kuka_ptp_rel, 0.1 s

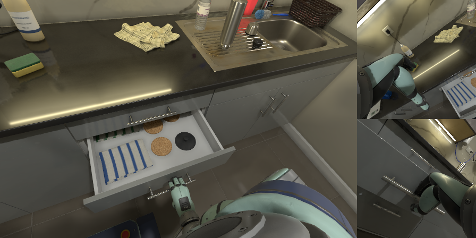R joints 13 50 -103 83 -68 -82 147, 292 -333 600, 60 -7 -80, 79 -7 60, 20, tips 15 29 124, 21 65 125, 4 64 125, -12 65 121. L joints 115 12 -82 108 79 -99 95, 450 -60 1198, 0 0 -100, -100 0 0, 96, tips 15 12 123, 21 -106 124, 4 -106 125, -13 -107 122. Torso joints 427. Camera 110 -196 1342, 53 -31 -79, -38 -92 11

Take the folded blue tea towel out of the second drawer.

R: PTP_REL {A1 -0.47, A2 1.38, A3 -0.09, A4 2.70, A5 -0.34, A6 -0.76, A7 -1.03}
R: GRIP(25.2)
